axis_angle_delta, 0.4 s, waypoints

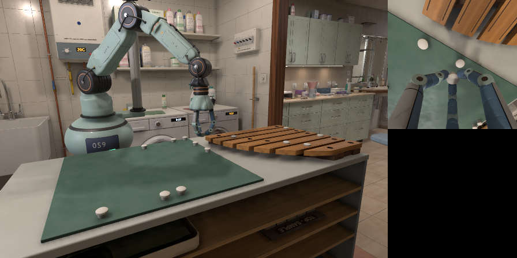R 427 357 90, 1 -1 -100, 100 0 1, 20, tips 0 -17 146, 16 9 146, -16 10 146. Base. Camera 1197 -44 294, -88 42 -21, 43 90 -3

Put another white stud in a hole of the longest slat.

position: -5.4 8.6 -0.2; rotation: 0.67 0.74 0.01 0.7; gripper: 0.5; thumb: 0.0 1.1 -0.5; index: -1.5 -0.9 -0.8; middle: 1.3 -0.7 -0.7
base: 0.0 0.0 0.0
